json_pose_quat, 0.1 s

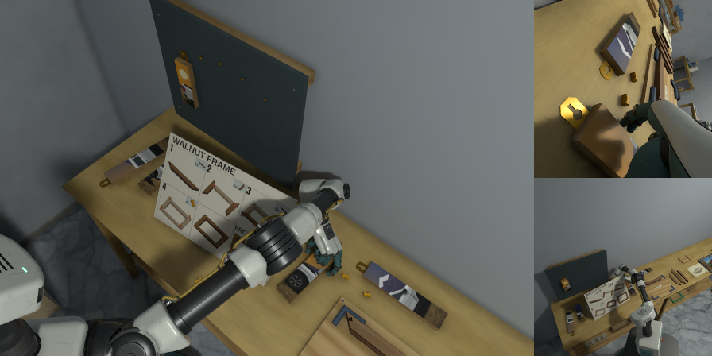R 336 -624 16, -24 29 -93, -79 -62 1, 76, tips 15 2 125, 23 92 125, 7 92 126, -10 40 66, -21 39 60. Base. Camera -146 -404 1122, 58 -7 -81, -9 -100 2
{"arm": {"position": [0.336, -0.624, 0.016], "rotation": [0.079, -0.883, 0.430, 0.173], "gripper": 0.076, "thumb": [0.015, 0.002, 0.125], "index": [0.023, 0.092, 0.125], "middle": [0.007, 0.092, 0.126], "ring": [-0.010, 0.040, 0.066], "little": [-0.021, 0.039, 0.060]}, "base": [0.000, 0.000, 0.000]}

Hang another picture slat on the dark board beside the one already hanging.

{"arm": {"position": [0.335, -0.623, 0.014], "rotation": [0.084, -0.883, 0.429, 0.172], "gripper": 0.053, "thumb": [0.015, 0.013, 0.125], "index": [0.024, 0.081, 0.125], "middle": [0.006, 0.080, 0.125], "little": [-0.021, 0.039, 0.059]}}
